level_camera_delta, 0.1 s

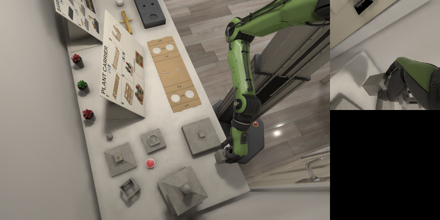R 263 801 138, -43 87 -23, 30 -10 -95, 24, tips 15 20 124, 16 73 126, 6 45 63, -10 43 56. Base. Camera 931, 3 93 38, 100 -3 0

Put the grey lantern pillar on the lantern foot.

R471487539503495499485t502520495i502480495m500500500r500500500 B500500500
